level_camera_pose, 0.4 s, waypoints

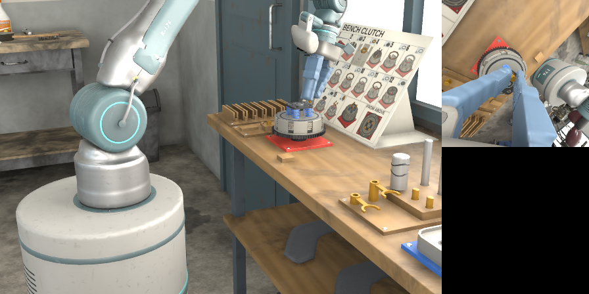R 210 318 1357, -26 93 -26, -64 -37 -67, 9. Base. Camera 437, -1 31 95, 100 3 0
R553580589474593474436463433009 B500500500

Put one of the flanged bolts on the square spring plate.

R552580589473592472437461433000
